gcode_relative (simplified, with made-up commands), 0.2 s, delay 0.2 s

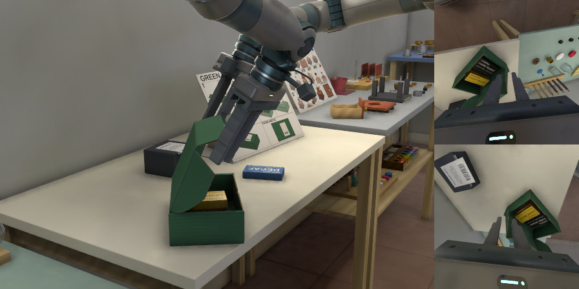R 645 -57 982, 37 33 -87, -86 48 -18, 29. L 505 213 984, 48 10 -87, 12 98 18, 30. Base. Camera 130 1098 1278, 38 -88 -27, -92 -40 -2

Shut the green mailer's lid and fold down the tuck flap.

T1 G91 G1 X1.4 Y4.1 Z-11.9 A0.0 B-1.4 C0.0 S29.5
T2 G91 G1 X4.4 Y-0.3 Z-11.9 A1.8 B-1.0 C-0.5 S29.7
